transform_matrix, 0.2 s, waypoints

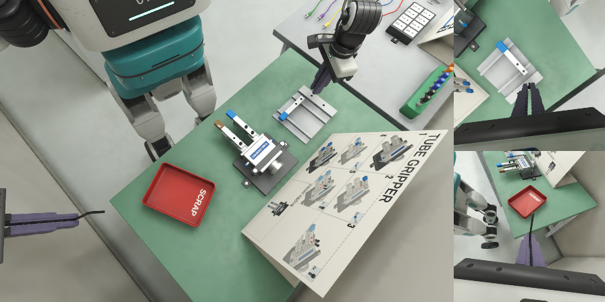R 404 -364 141, 16 55 -82, 96 -28 0, 4. L 371 383 59, 0 -1 -100, -95 32 0, 8. Base. Camera 605 -102 703, -28 20 -94, 51 86 3
right matrix: 0.229 0.961 0.157 0.404 0.788 -0.278 0.549 -0.364 0.571 -0.002 -0.821 0.141; gripper: 0.004
left matrix: -0.320 -0.948 -0.002 0.371 -0.948 0.320 -0.006 0.383 0.006 0.000 -1.000 0.059; gripper: 0.008
base: 0.000 0.000 0.000

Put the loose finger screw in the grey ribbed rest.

right matrix: 0.229 0.961 0.157 0.404 0.788 -0.278 0.550 -0.364 0.572 -0.002 -0.821 0.141; gripper: 0.000
left matrix: -0.325 -0.946 0.002 0.372 -0.946 0.325 -0.003 0.383 0.003 -0.003 -1.000 0.055; gripper: 0.000
